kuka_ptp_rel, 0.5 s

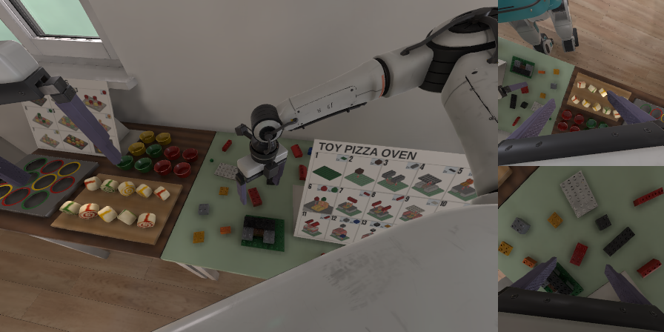R joints 106 37 -122 114 -87 65 59, 401 -159 68, 0 0 -100, 23 -97 0, 120. L joints 118 44 -92 102 -66 103 -120, 418 201 318, 0 0 -100, 0 100 0, 128. Torso joints 308. Base. Head -20 50. Camera 142 -26 533, 61 -22 -77, -34 -94 0

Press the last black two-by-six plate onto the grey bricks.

R: PTP_REL {A1 -1.53, A2 2.74, A3 0.69, A4 -6.20, A5 1.36, A6 1.22, A7 -28.82}
